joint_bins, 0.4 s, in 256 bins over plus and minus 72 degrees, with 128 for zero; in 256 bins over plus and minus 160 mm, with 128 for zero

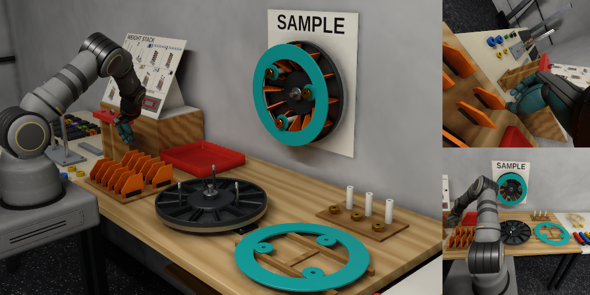R joints 3 52 41 87 -1 23 -74, 508 311 901, 24 0 -97, 2 100 0, 16, tips 13 25 104, 18 53 105, 3 54 105. Torso joints 576. Base. Camera -351 -1185 1430, 61 73 -31, 76 -65 -4

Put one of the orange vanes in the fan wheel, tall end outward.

127 134 126 127 126 123 126 51 128 128 128 128 128 128 128 128 128 128 128 128 128
